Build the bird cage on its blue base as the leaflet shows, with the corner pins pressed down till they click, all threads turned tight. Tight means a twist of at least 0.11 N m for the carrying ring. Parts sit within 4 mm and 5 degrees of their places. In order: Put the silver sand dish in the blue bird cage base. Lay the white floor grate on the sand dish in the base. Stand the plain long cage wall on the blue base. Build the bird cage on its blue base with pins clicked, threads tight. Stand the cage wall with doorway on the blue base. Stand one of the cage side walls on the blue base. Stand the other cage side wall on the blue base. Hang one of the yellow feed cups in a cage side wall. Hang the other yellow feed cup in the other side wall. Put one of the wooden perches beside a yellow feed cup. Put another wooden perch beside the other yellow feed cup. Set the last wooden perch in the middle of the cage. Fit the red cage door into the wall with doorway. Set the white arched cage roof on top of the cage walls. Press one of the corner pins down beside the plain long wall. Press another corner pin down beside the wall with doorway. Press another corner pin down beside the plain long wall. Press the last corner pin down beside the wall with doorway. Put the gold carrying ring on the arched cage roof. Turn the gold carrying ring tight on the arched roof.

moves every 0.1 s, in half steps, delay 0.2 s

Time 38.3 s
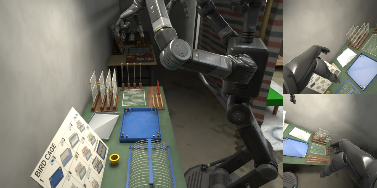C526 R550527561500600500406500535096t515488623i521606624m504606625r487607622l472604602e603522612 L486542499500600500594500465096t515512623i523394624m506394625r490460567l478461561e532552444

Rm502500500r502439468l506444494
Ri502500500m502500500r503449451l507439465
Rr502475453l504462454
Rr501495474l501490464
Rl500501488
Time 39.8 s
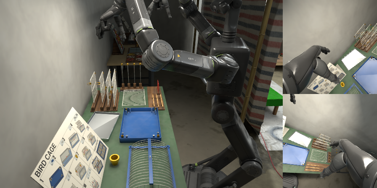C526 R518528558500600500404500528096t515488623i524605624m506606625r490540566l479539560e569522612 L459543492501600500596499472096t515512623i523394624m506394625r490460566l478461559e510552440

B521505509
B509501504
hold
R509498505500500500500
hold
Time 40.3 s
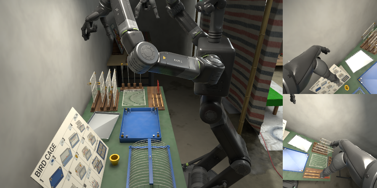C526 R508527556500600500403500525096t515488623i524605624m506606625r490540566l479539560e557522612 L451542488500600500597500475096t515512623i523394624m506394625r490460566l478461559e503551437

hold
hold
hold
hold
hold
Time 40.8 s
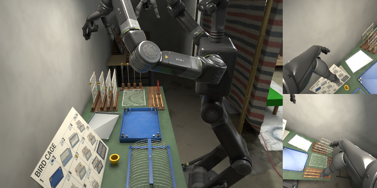C526 R507528556500600500403500525096t515488623i524605624m506606625r490540566l479539560e556522612 L450542488500600500597500475096t515512623i523394624m506394625r490460566l478461559e502552438

hold
hold
L487540506501498503500t500497501i501506501m500503500e502520477
L474584511502498507500t500492501i501511501m500508500e502546462
L467612513502498507500t500488501i500514501m500512500e501564458
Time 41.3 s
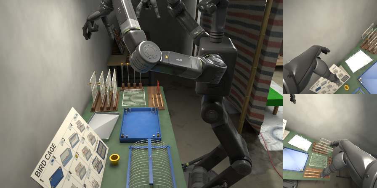C526 R508527556500600500403500525096t515488623i524605624m506606625r490540566l479539560e556522612 L450544488499600501597501475096t515512623i523396625m506394625r490460566l478461559e503553437

L467610513501498509500t500488500i500512500m500512500e500570468
L467606513501498509500t500489500i500511500m500512500
L469608514501498509500t500488500i500511500m500512500
L471610514503498508500t500486500i500512500m500512500
L469608514503498508500t500488500i500512500m500512500
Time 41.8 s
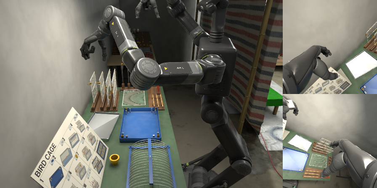C526 R508527556500600500403500525096t515488623i524605624m506606625r490540566l479539560e556522612 L441572491493600501597508477065t515494624i524416626m506413625r490460566l478461559e502569429

L468608516501496509500t500489500i500512500m500512500
L467608513501496509500t500490500i500506500m500512500
L467608513501498509500t500491500i500506500m500505500
L467608513503498510500t500497500m500505500
L468608516503498510500t500497500
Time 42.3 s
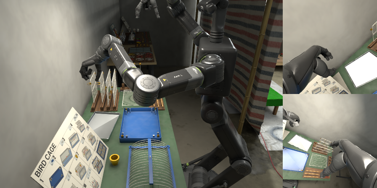C526 R508527556500600500403500525096t515488623i524605624m506606625r490540566l479539560e556522612 L433597494487599502597514480033t515478624i524430626m506430625r490460566l478461559e503581427

L468610516503496510500t500498499i500503499m500503499
L469608514501498509500t501488497i499507498m500506498r500500498l501499498
L467608513501498509500t500499500i500501500m500501500r500499500l501500500
L467608513501498509500t500494499i500503500m500503500r500500499l501500499
L467610513503496510500t499504502i500496501m501498501r500500501l500500501e505550526
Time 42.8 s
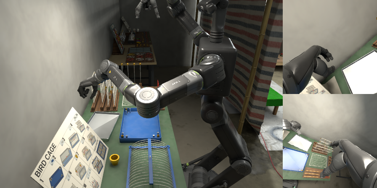C526 R508527556500600500403500525096t515488623i524605624m506606625r490540566l479539560e556522612 L423627498479598504596521482017t516468623i523438624m506436624r490460565l479461558e505597429

L469608514503496510500l500500501e503546531
L467608513503496510500e503546537
L466608515501498509500m500499500
L469602514501498509500
L481564510
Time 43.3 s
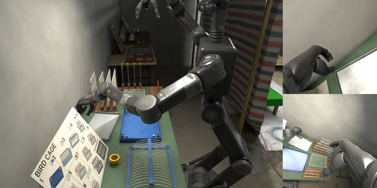C526 R508527556500600500403500525096t515488623i524605624m506606625r490540566l479539560e556522612 L414655501472596504595528485023t515472625i523434625m507434625r490460566l479461560e506609438

L494526504
L500498500
hold
hold
hold
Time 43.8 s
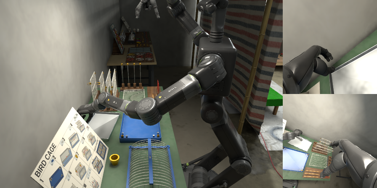C526 R508527556500600500403500525096t515488623i524605624m506606625r490540566l479539560e556522612 L412663502470595505594530485024t515473625i523434625m507434625r490460566l479461560e506613442

hold
hold
hold
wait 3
L502494501
hold
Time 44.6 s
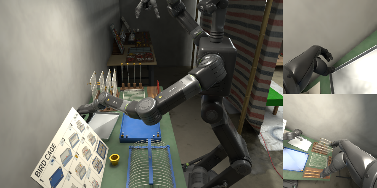C526 R508527556500600500403500525096t515488623i524605624m506606625r490540566l479539560e556522612 L411663502470595505594531485024t515473625i523434625m507434625r490460566l479461560e506613442

hold
hold
R469526509493490508500t500503501i500494501m500497500e497524529
R431554518483482515500t500508501i500489501m500492500e490556554
R410574523476478517500t500512501i500486501m500488500
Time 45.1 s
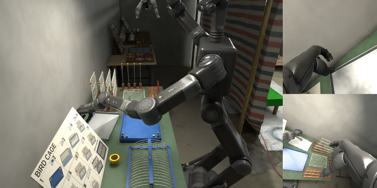C526 R506529556498600499403499523096t515488623i524604625m506606625r490540566l479539560e556523613 L411663502470595505594531485024t515473625i523434625m507434625r490460566l479461560e506613442

R411576515475478516500t500512500i500488500m500488500
R421582493471484508500t500511500i500489500m500488500
R435584468468490500500t500512500i500489500m500488500 L504496500
R451586444468498490500t500514500i500489500m500488500
R463584430469502481500t500512500i500488500m500488500
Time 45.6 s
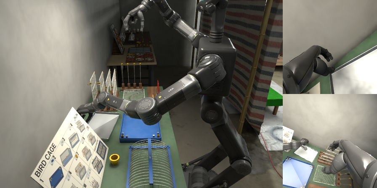C526 R486546557491597479401493510069t515504624i524585626m506589625r490540566l479539560e551539623 L411663502470595504594530485024t515473625i523434625m507434625r490460566l479461560e506613442

R471588425474504479500t500511500i500488500m500488500
R475592430478506479500t500510500i500494500m500488500
R477602444486506480500t500509500i500494500m500495500
R478606457492504482500t500503500m500495500
R480612473501500487500t500503500m500497500
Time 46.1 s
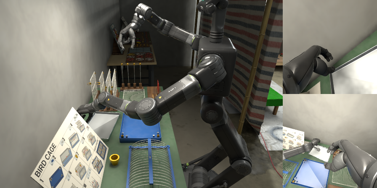C526 R477571538507590457402513512032t515523624i524569626m506570625r490540566l479539560e539555618 L412663502470595505594530486024t515473625i523434625m507434625r490460566l479461560e506613442

R480616486508498490500t500502499i500497499m500497499
R481616495514496492500t501512497i499493498m500494498r500501498l500500498
R481618499518498492500t500501500i500499500m500499500r500501500l500500499
R481616499519498495500t500506499i499497499m500497499r500500499l500500499
R481618499517496494500t499496502i500504501m500502501r500500501l501500501
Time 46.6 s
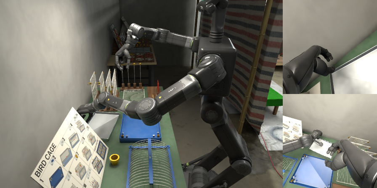C526 R471600534516591463403522512017t516532623i523562624m506564624r490540565l478539559e533567613 L412663502470595505594531485024t515473625i523434625m507434625r490460566l479461560e506613442

R484616498517496494500
R483618500518496492500
R481616499517496494500
R481618499517498494500
R481618499517498494500
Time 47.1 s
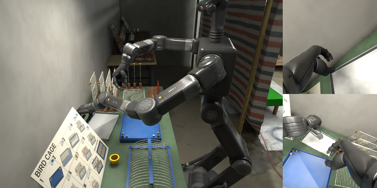C526 R466630534524595478404527512024t515528625i523566625m506566625r490540566l479539560e528578605 L412663502470595505594531485024t515473625i523434625m507434625r490460566l479461560e506613442

R481616499517498494500
R481616499517496494500
R484608498517496494500
R489570500
R497528501
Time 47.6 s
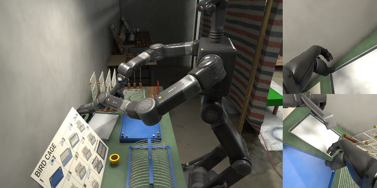C526 R461660534530595493406531514024t515528625i523566625m506566625r490540566l479539560e525590591 L412663502470595504594530485024t515473625i523434625m507434625r490460566l479461560e506613442

hold
hold
hold
hold
hold
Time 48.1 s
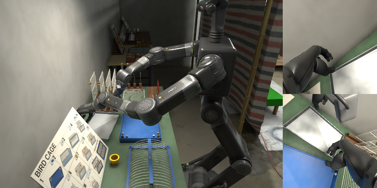C526 R461663535531595495406531514024t515528625i523566625m506566625r490540566l479539560e525592589 L412663502470595505594531485024t515473625i523434625m507434625r490460566l479461560e506613442

hold
R504496501
R504494501
R503494503
hold
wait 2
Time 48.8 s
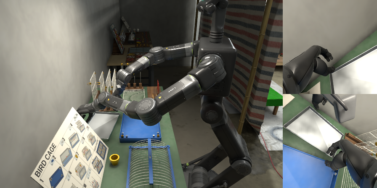C526 R461663535530595495406531514024t515528625i523566625m506566625r490540566l479539560e525592589 L412663502470595505594531485024t515473625i523434625m507434625r490460566l479461560e506613442

R490532503502500501500 L492532499
R480562503 L481564499501498503500
R480574503e507558453 L479576498
R486562503 L483562500
R495548502500500500500 L494546500
R499534502 L501532503
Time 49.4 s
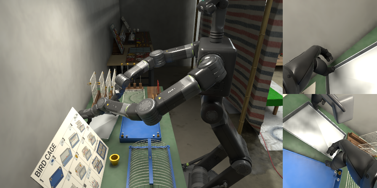C526 R457674535531595495406531514024t515528625i523566625m506566625r490540566l479539560e526601582 L408675501469595505594531486024t515473625i523434625m507434625r490460566l479461560e507618450

R504518501 L504516501
hold
hold
Lt500502500
Ri501502500
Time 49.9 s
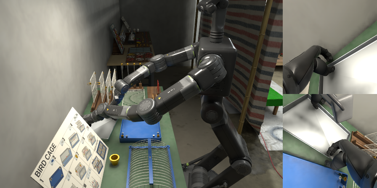C526 R456680535530595496406531514023t515528625i523565625m506566625r490540566l479539560e526603579 L407680502469595505594532486022t515471624i523434625m507434625r490460566l479461560e507619452

R504502501t500505499i501499500m500498500 Lt500498500i500503500m500502500
Rt500507499i501497500m500495500 Lt500496500i500505500m500504500
Rt500506500 Lm500504500
Rt500504500i500498501m500495500 Lt500496500i500505500m500505500
Rt500503500i500498501m500495500 Lt500497500i500505500m500505500
Rt500504500i500497501m500495500 Lt500497500i500505500m500505500
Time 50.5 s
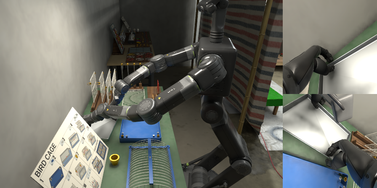C526 R456680535530595496406531514013t515534624i524561625m506562625r490540566l479539560e526603579 L407681501469595505594531486014t515467624i523438625m507438625r490460566l479461560e507620453

Rt500504500i500496500m500495500 Lt500497500i500505500m500505500
Rt500504500i500495500m500495500 L502498501i500505500m500505500
Rt500504500i500495500m500495500 Lt500497501i500506500m500505500
Rt500499500i500496500m501500500 Lt500497501m500505500
Rt501509497i499497499m500496498 Lt500495498i499504498m499503498
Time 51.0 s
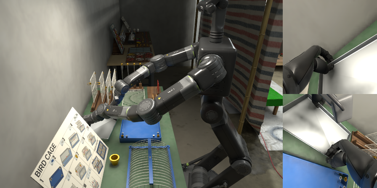C526 R456681535531595496406531514002t515538625i524555625m506555626r490540566l479539560e526603579 L407681501469595505594531486002t515462624i524445626m507445625r490460566l479461560e507620453

Rt503525489i497490495m499489493r500500497l500500498 Lt503478490i497511494m499510494r500500498l500500498
Rt505538479i496484491m498482489 Lt505465479i495518490m498516489r500500497
Rt506539476i496482490m498481488r500500497l500500497 Lt506462477i495520490m498518489l501500497
Rt506539476i496482491r500500497l501500497 Li494521490m498519489r500500497l501499497
Rr500500497 Lt505464479r500500497
